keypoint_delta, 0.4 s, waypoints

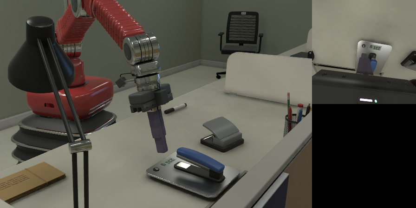R 14 414 878, 20 97 -14, 59 0 81, 0. Camera 502, 0 31 95, 100 1 0

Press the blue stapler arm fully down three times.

R559486509500501501500501501
